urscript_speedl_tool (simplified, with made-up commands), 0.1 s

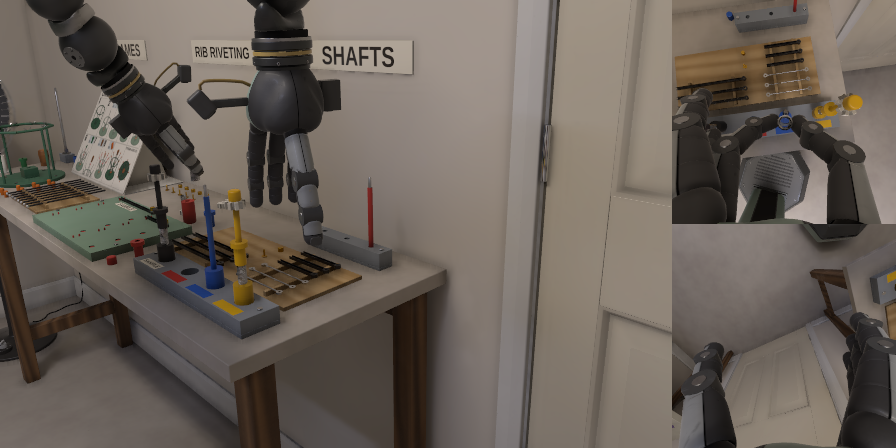R -54 191 633, 0 100 0, -33 0 94, 126, tips 0 -75 145, 23 74 147, 0 74 147, -23 74 147. L -242 215 978, 46 83 31, 50 5 -86, 10, tips 0 15 144, 23 -78 145, 0 -12 146, -23 -78 145. Base. Camera 465, -1 32 95, 100 4 0

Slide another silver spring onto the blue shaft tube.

right: speedl(in_tool([0.000, 0.000, 0.000, 0.00, 0.00, 0.00]), a=5)
right: rq_move(0)
right: set_thumb([0.000, 0.000, 0.000])
right: set_index([0.000, 0.000, 0.000])
right: set_middle([0.000, 0.000, 0.000])
right: set_ring([0.000, 0.000, 0.000])
left: speedl(in_tool([-0.017, -0.010, -0.017, 0.00, 0.00, 0.00]), a=5)
left: rq_move(255)
left: set_thumb([0.000, 0.000, 0.000])
left: set_index([0.000, 0.000, 0.000])
left: set_middle([0.000, 0.000, 0.000])
left: set_ring([0.000, 0.000, 0.000])
set_base([0.000, 0.000, 0.00])
